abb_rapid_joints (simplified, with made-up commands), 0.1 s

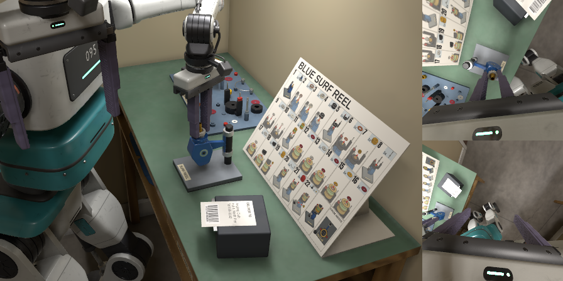R joints 162 62 -108 117 142 -115 101, 243 -278 405, 0 0 -100, -63 -78 0, 128. L joints 94 43 -88 128 95 -92 55, 338 143 140, 0 0 -100, -48 -88 0, 28. Torso joints 324. Base. Camera 552 -786 757, -16 81 -56, 98 20 1
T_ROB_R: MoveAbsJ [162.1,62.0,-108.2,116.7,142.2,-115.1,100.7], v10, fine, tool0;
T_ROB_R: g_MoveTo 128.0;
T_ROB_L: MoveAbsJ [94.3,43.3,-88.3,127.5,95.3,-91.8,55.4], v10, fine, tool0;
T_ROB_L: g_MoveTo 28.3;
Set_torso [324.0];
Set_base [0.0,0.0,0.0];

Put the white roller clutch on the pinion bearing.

T_ROB_L: MoveAbsJ [94.3,43.3,-88.3,127.5,95.3,-91.8,55.5], v10, fine, tool0;
T_ROB_L: g_MoveTo 43.3;
